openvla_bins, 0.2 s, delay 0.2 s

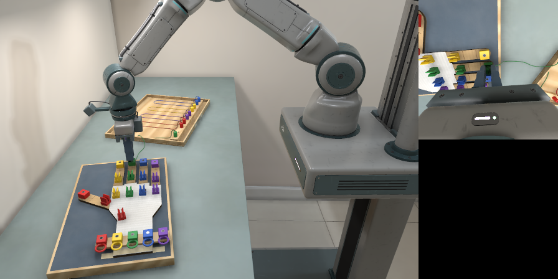R -228 43 956, 1 87 50, -15 -49 86, 11. Base. Camera 569, -1 -87 -49

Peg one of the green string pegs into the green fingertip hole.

128 128 129 129 128 128 54 128 128 128
